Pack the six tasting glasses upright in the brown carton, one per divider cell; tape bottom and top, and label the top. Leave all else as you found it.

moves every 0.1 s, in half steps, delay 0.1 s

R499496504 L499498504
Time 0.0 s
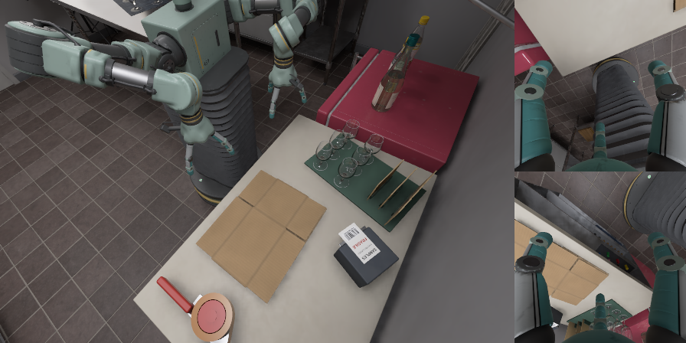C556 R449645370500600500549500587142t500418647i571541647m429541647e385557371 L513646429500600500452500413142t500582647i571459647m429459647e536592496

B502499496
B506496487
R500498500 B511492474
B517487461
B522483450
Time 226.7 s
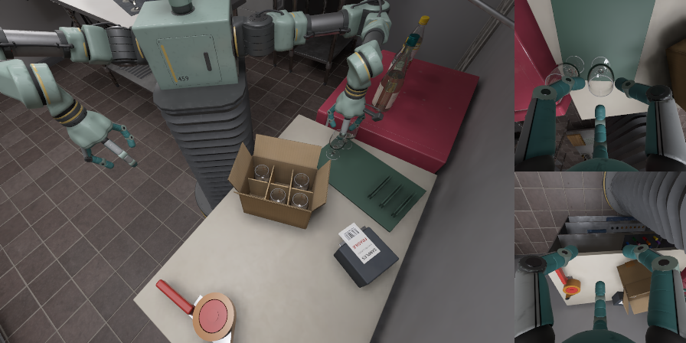C556 R399623351521598500590481540075t500455646i540523646m461523646e324555382 L563650395500600500471500404051t500533646i529483647m471483646e584594462

hold
hold
hold
L497496500
hold
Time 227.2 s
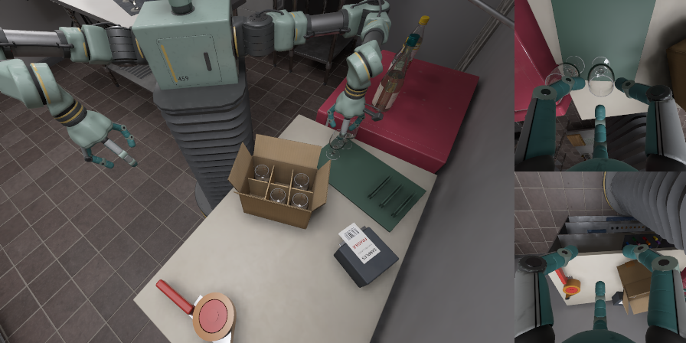C556 R399623351521598499590481540075t500455646i540523646m461523646e324555382 L563650395500600500471500404051t500533646i529483647m471483646e584594462

hold
hold
L497510500
L496522499
L497528500
L497526500
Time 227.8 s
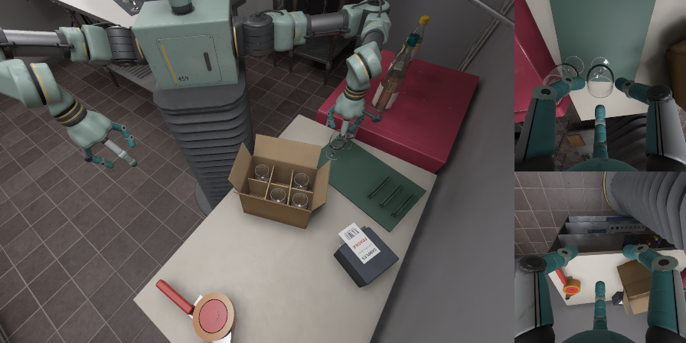C556 R399623351521598499590481540075t500455646i540523646m461523646e324555382 L563652395500600500471500404051t500533646i529483647m471483646e584594462

L499520501
L499512501
hold
L497500503
hold
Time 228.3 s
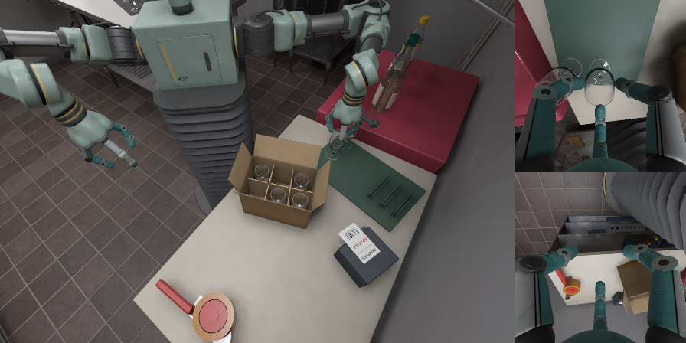C556 R399623351521598499590481540075t500455646i540523646m461523646e324555382 L563656395500600500471500404051t500533646i529483647m471483646e584594461

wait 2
Lt500497500i496502499m503502500
Lt500496501i495503500
Lm504502500
Lt500496500i496502500m504502500
Lt500494500i500499500m499500500
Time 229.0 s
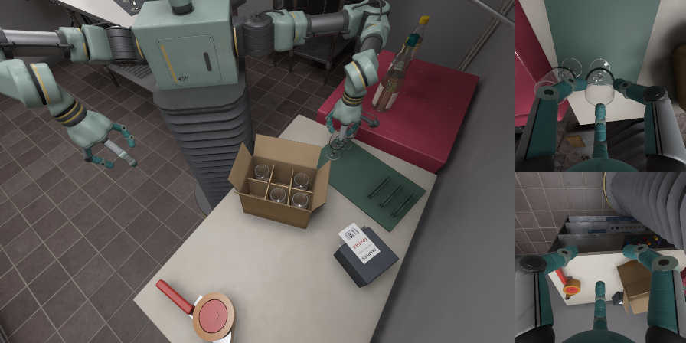C556 R399623351521598499590481540075t500455646i540523646m461523646e324555382 L562657395500600500471500404044t500530647i526485647m473485646e584594461

Lt500499500i499501500m501500500
Lt500496498i494503498m505503498
Lt500494497i489507496m511506496
Lt500491497i487508495m513507496
hold
Lt500492497i488506495
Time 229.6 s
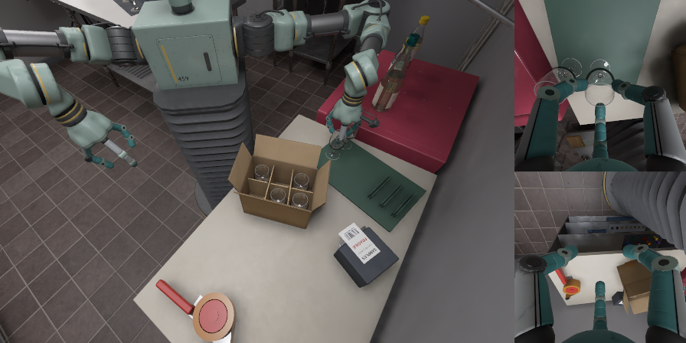C556 R399623351521598499590481540075t500455646i540523646m461523646e324555382 L562657395500600500471500404041t500527646i525486647m474485646e584594461

L499496501i487506495m511506496
L499488501
L497454500
L491416498
L481382488
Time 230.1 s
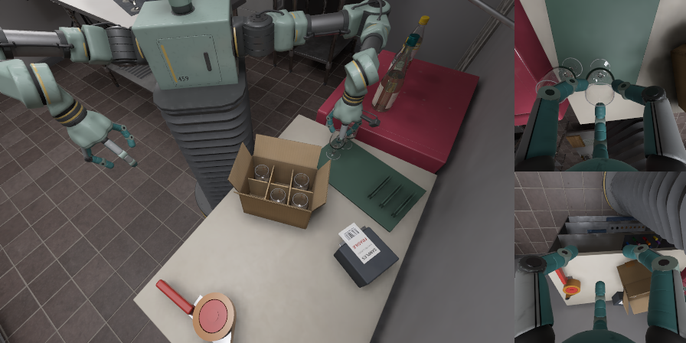C556 R399623351521598499590481540075t500455646i540523646m461523646e324555382 L563655395500600500471500404041t500527646i525486646m475485646e584593461

L471364482
L463358475
L463360475
L466382480
L472406486
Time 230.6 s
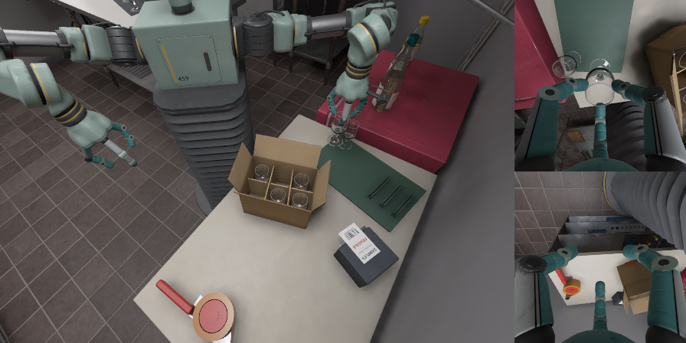C556 R399623351521598499590481540075t500455646i540523646m461523646e324555382 L558628391500600500471500404041t500527646i525486646m475485646e586591451

L477426490
L480432490i487505495m512506495
L474436484
L463436475
L454434467
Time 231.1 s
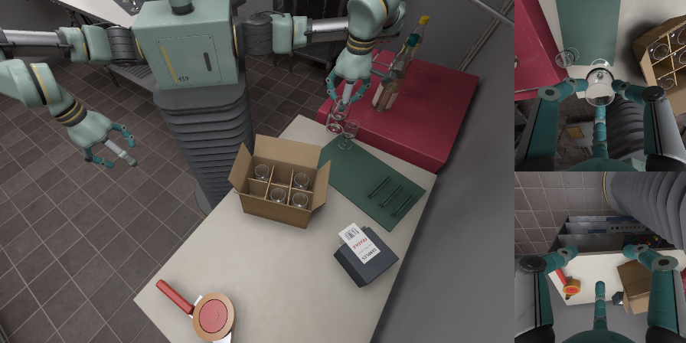C556 R399623351521598499590481540075t500455646i540523646m461523646e324555382 L553612387500600500471500404041t500527646i525486646m475485646e586588439

L443438456
L422456440e476442408
L403476423e465444390
L388490412e454448378
L382496407
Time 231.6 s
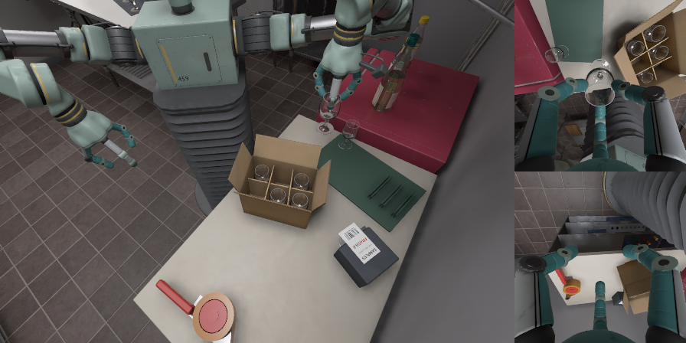C556 R399623351521598499590481540075t500455646i540523646m461523646e324555382 L540602377500600500471501404041t500527646i525486646m475485646e581576422

L382498407
L387502411
L394516417
L413538438
L447566469
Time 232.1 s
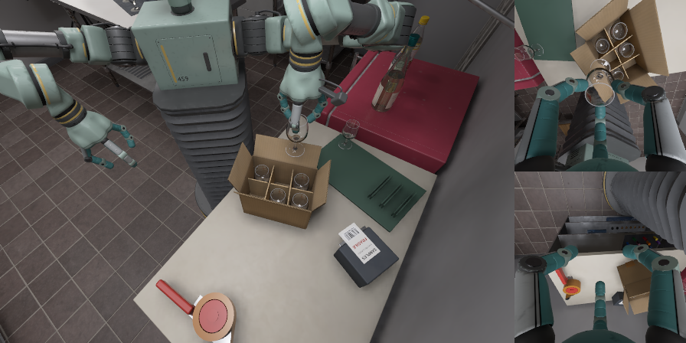C556 R399623351521598499590481540075t500455646i540523646m461523646e324555382 L516603357500600501471501404041t500527646i525486646m475485646e568570396

L477590498
L498604517
L507594522
L505562515
hold
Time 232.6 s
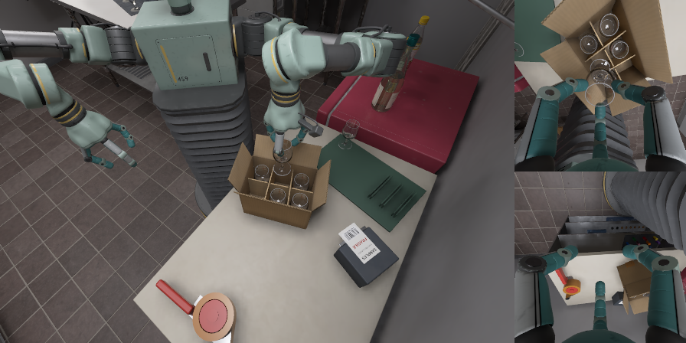C556 R399623351521598499590481540075t500455646i540523646m461523646e324555382 L510620355500600501471501404041t500527646i525486646m475485646e567581390

Li487505496m513505496
hold
hold
hold
hold
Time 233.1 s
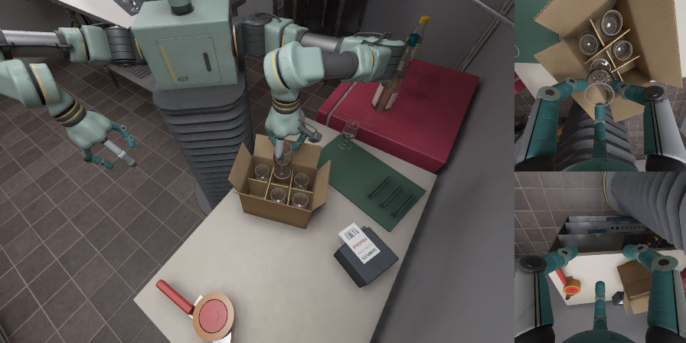C556 R399623351521598499590481540075t500455646i540523646m461523646e324555382 L510624355500600500471500404041t500527646i525486647m475485646e568584391

L502498504
L502498504
L502498504
hold
hold
L499508501503500500500t500493498i486505495m513506495
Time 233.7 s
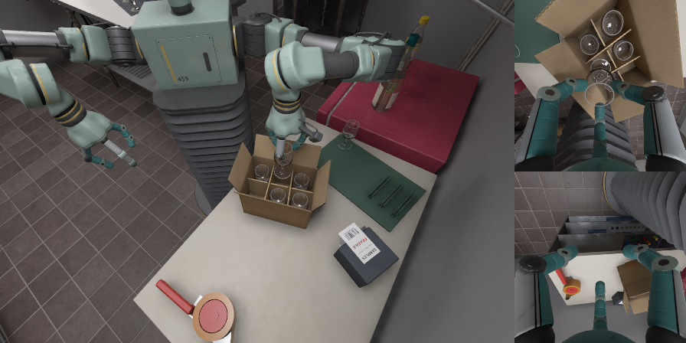C556 R399623351521598499590481540075t500455646i540523646m461523646e324555382 L510624355500600500471500404041t500527646i525486647m475485646e568584391

L497518500504500498500
L497530500
L497538500503498500500
L499548501
L499556501
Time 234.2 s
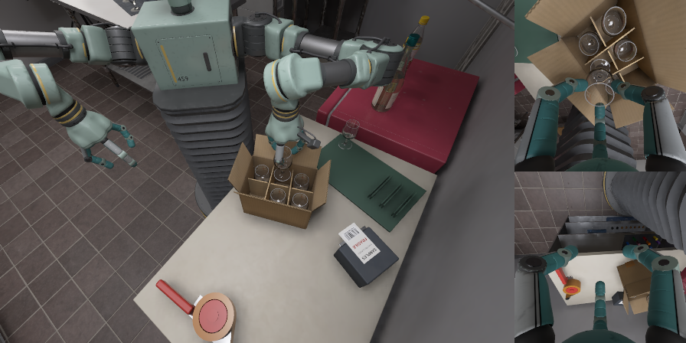C556 R399623351521598499590481540075t500455646i540523646m461523646e324555382 L510630355500600503471503404041t500527646i525485647m475485646e568586390

L500568503500500500500
L500576503
L500578503
L500574503
L500566503
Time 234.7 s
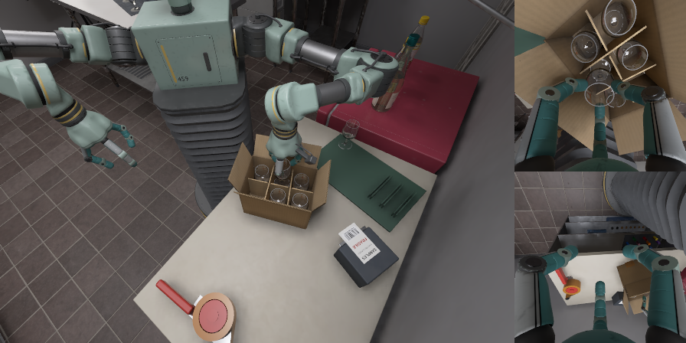C556 R399623351521598499590481540075t500455646i540523646m461523646e324555382 L510645355500600503471503404041t500527646i525485647m475485646e568595391

L500556503
L499544501
L499536501
L499526501
L499516501
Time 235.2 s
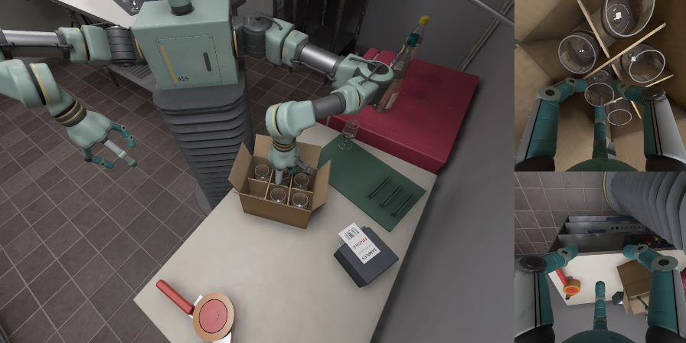C556 R399623351521598499590481540075t500455646i540523646m461523646e324555382 L510656355500600503471503404041t500527646i525485647m475485646e569601392

L500508503
hold
hold
hold
Lt500496499i490503497m510504497
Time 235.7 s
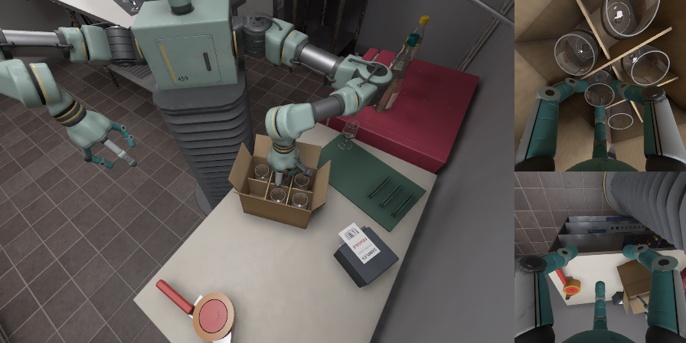C556 R399623351521598499590481540075t500455646i540523646m461523646e324555382 L510658355500600503471503404041t500527646i524485646m475485646e569603392

L499494501t500499500i497501499m503501499
L499468501t500501500i501500500m499500500
L499436501t500502500i502499500m498499500
L499402499t500503500i503499500m498499500
L498384496t500504500i503498500m497498500
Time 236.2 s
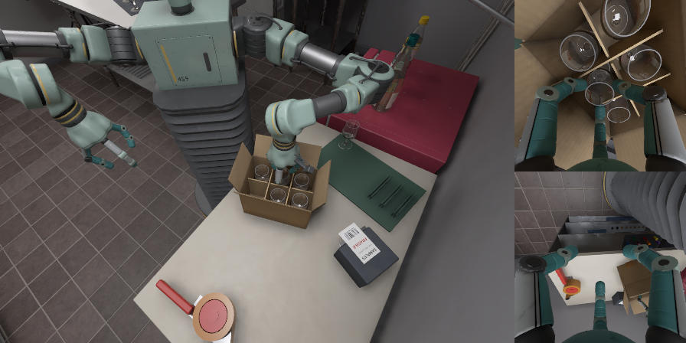C556 R399623351521598500590481540075t500455646i540523646m461523646e324555382 L510652355500600503471503404044t500529646i526484647m473484647e569601392

L510374501500490500500t500504500m498499500
L526378513500478500500t500503500
L557410541500458500500t500502500i501500500
L584448568499442499500
L606478588499428499500
